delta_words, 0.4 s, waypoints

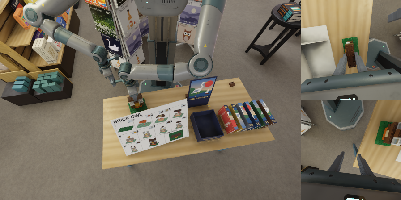R -310 781 571, 0 100 0, 31 0 -95, 52. L -144 767 428, 1 100 0, -31 0 95, 31. Base. Camera 910, -5 88 47, 100 5 0

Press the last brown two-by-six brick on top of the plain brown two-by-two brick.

R right 0 tipaway 0 L right 1 down 17 away 1 tipaway 0 close 31 B500500500
